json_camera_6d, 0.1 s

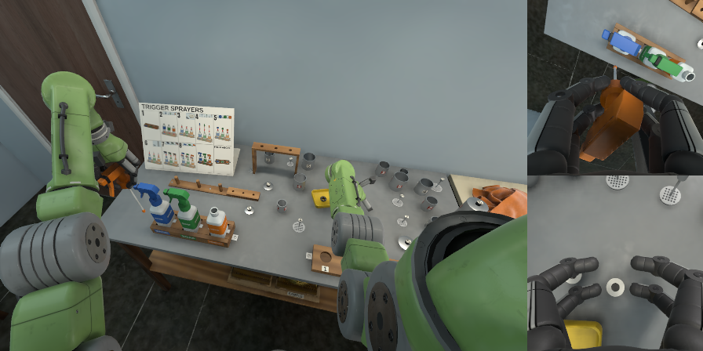R 393 111 970, 56 47 68, 19 73 -66, 34, tips 18 -25 130, 18 25 131, -18 25 130, -18 -25 131. L -380 13 657, -1 67 74, 98 -14 14, 11, tips 18 13 146, 18 -14 146, -18 -14 145, -18 14 146. Base. Head -22 48. Camera 829, 0 -67 -74
{"right": {"position": [0.393, 0.111, 0.970], "rotation": [0.805, -0.498, -0.321, 0.190, 0.730, -0.656], "gripper": 0.034, "thumb": [0.018, -0.025, 0.130], "index": [0.018, 0.025, 0.131], "middle": [-0.018, 0.025, 0.130], "ring": [-0.018, -0.025, 0.131]}, "left": {"position": [-0.380, 0.013, 0.657], "rotation": [-0.197, -0.730, 0.654, 0.980, -0.143, 0.136], "gripper": 0.011, "thumb": [0.018, 0.013, 0.146], "index": [0.018, -0.014, 0.146], "middle": [-0.018, -0.014, 0.145], "ring": [-0.018, 0.014, 0.146]}, "base": [0.000, 0.000, 0.000], "head": [-0.382, 0.835]}

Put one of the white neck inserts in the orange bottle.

{"right": {"position": [0.393, 0.117, 0.977], "rotation": [0.805, -0.498, -0.321, 0.191, 0.731, -0.655], "gripper": 0.034, "thumb": [0.018, -0.025, 0.131], "index": [0.018, 0.025, 0.130], "middle": [-0.018, 0.025, 0.130], "ring": [-0.018, -0.026, 0.131]}, "left": {"position": [-0.380, 0.013, 0.657], "rotation": [-0.197, -0.730, 0.654, 0.980, -0.144, 0.135], "gripper": 0.000, "thumb": [0.018, 0.006, 0.143], "index": [0.022, 0.000, 0.140], "middle": [-0.014, -0.005, 0.141], "ring": [-0.014, 0.001, 0.141]}, "base": [0.000, 0.000, 0.000], "head": [-0.381, 0.835]}
